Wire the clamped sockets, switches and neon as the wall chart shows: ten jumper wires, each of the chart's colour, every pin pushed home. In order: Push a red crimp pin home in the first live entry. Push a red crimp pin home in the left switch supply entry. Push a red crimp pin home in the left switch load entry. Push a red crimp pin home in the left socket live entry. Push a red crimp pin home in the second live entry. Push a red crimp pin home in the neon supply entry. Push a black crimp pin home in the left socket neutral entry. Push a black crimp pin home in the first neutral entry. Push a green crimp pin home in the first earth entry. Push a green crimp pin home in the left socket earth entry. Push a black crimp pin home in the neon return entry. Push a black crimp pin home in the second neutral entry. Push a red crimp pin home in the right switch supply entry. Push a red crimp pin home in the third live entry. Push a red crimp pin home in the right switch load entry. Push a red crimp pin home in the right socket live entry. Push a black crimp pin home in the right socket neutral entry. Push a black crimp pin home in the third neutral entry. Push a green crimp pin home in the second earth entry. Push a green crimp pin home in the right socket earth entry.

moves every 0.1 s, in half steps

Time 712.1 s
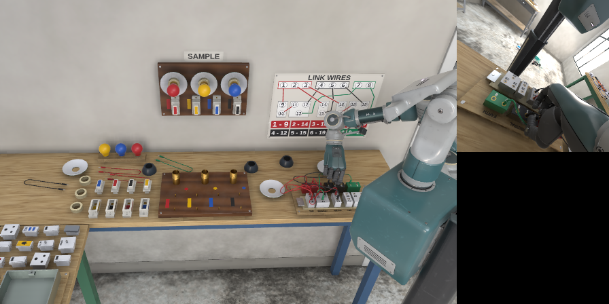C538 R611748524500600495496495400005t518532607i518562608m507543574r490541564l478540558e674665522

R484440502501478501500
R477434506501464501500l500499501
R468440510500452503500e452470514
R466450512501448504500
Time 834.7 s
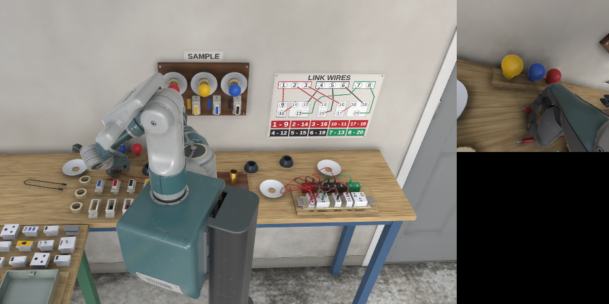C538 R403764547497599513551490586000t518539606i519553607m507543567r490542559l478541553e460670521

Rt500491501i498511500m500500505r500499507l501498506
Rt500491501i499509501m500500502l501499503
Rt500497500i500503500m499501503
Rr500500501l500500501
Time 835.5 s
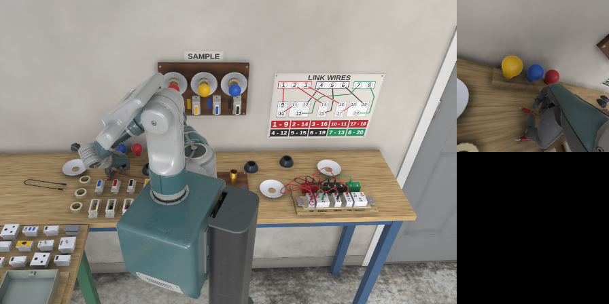C538 R403762546501599511551490586008t518531606i518563608m506544574r490540566l479539559e459669521

R503460480480504469500
R506466483479504465500
R508474489481504468500
R508484491486502475500
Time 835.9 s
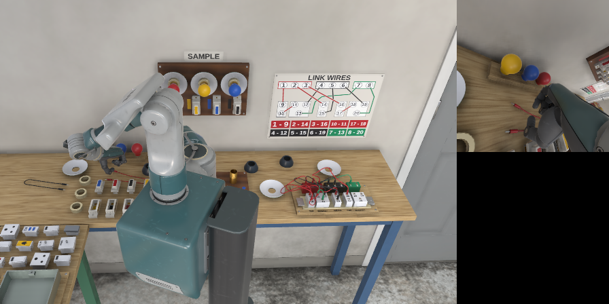C538 R405755542525597497551490585008t518531606i518563608m506544574r490540566l479539559e453667519

R508490494491502483500
hold
R503496497
hold
hold
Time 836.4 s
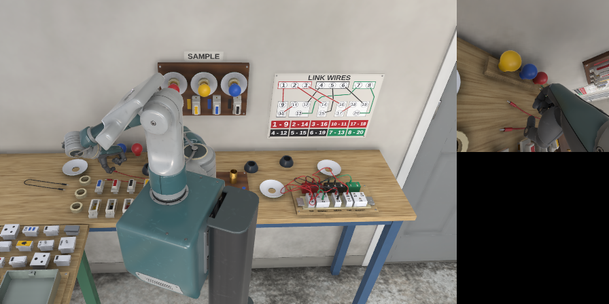C538 R406753542532595493551489585008t518531606i518563608m506544574r490540566l479539559e451668518

hold
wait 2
R499504501504496510500
R496510507511492520500t501506498i501494498m500500499r500500499l500500499e517490508
R496516513519488530500t500502500i500498500m500500501r500499500l501500500e531492514
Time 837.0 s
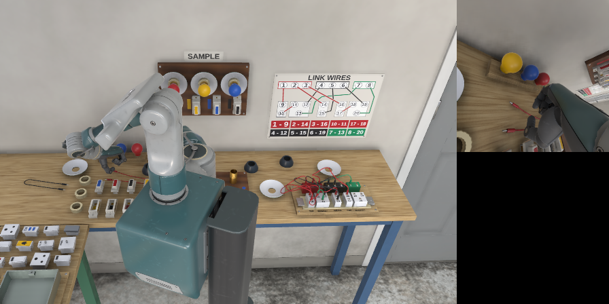C538 R405755543525597497549490586006t518532606i518562607m506544574r490540566l478539559e453667519

R492522514520486537500t500506498i501494498m500500499r500500499
R490528516520484539500t501513494i502489494m500500497r500500497l500501498
R492532514519486538500t500499500i500499500m499500500r500501500l500500501
R493530510513490530500t499494503i498506503m500500502r500500501l500500501
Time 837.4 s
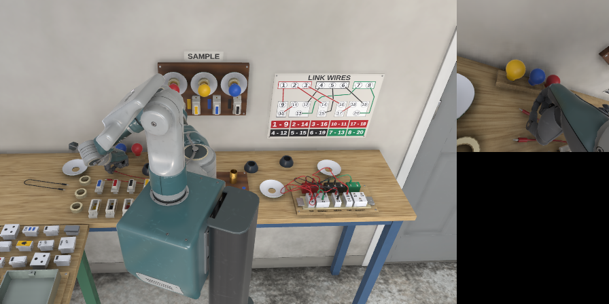C538 R402761547498599512543490590000t518541603i520554604m506544572r490540564l479539558e461668522

R496526504509492520500i498507504m500500502
R497518500506496511500
R500512500
R501506499
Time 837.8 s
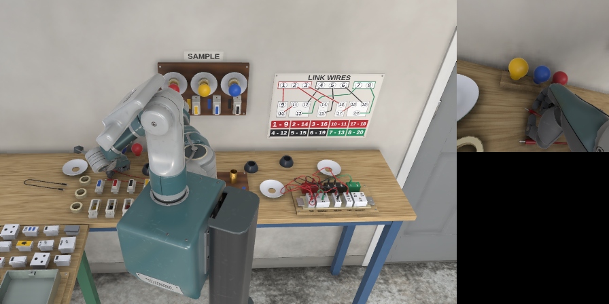C538 R401765548488598516541490591003t517534606i518561608m506544574r490540566l479539559e462670522

hold
hold
R503502500t501504501i501495500
R503498500
Ri501495500
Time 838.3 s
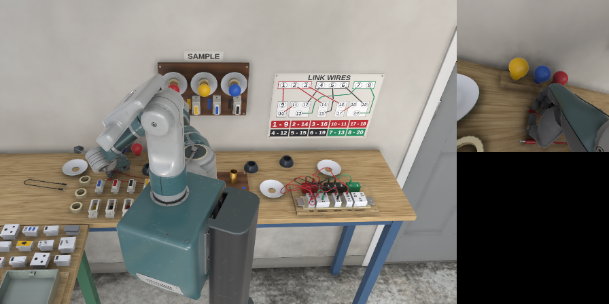C538 R401765548488598516540490591000t517536605i518558608m506544574r490540566l479539559e463670522

Ri500495500
Ri500495500
Rt500497500i500499499
Rt500501498i501497497m500500499r500500499l500500499
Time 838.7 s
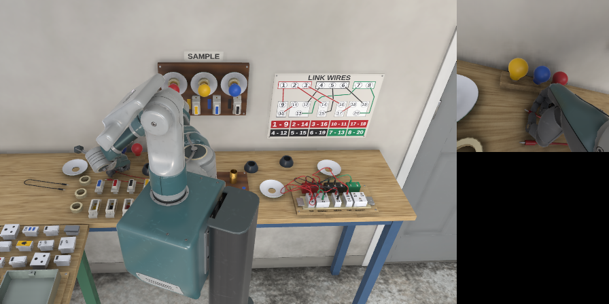C538 R401765549488598516541490591000t518537606i519554609m506543574r490540566l479539559e463670522

Rt500504498i501496497r500500498
R500494497i501496499m500500498l500500498
R500488497m500500498r500500498
R500480497t500505498i500495498m500500498
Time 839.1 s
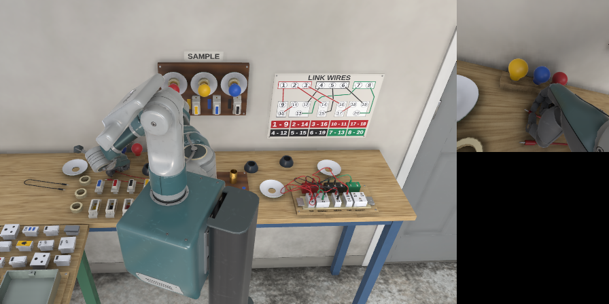C538 R401764549488598516541490591000t518537606i520553608m506544572r490540564l478539558e463669522

R503474497t500506497i500494496m500500498r500501498l501501499
R503470497t501507497i501493496m500500497r500501498l501501498
R500472497r500501498
R500482497t501508496i502492496m500500497r500501498l500500498
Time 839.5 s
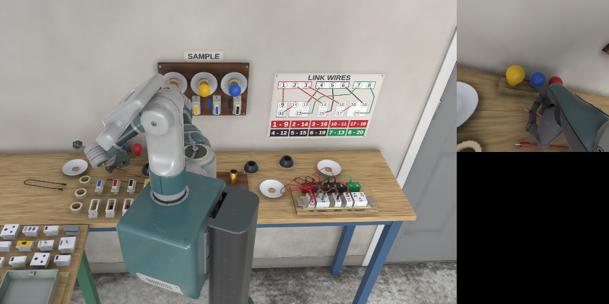C538 R401759549488598516541490591000t518538606i519553608m506544569r490541562l479540556e465667523

Ri502492495r500501498l500500498
Rt501509495i501491494r500500498
hold
Rt501511494i498491494m500501498r500500498l500501499
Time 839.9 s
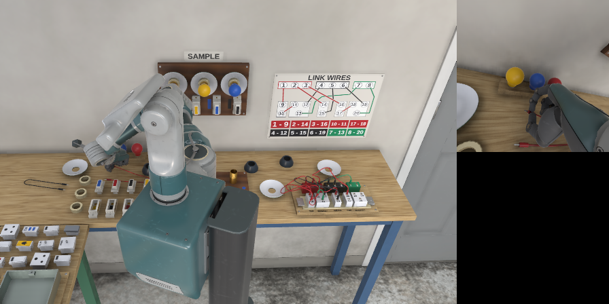C538 R401758549488598516541490591000t517537606i524552608m506544567r490541559l479540554e465667523

hold
Rt502512493i498490493m500501498r500501498l500501499
hold
Rt503513492i501488492m500500499l500500499
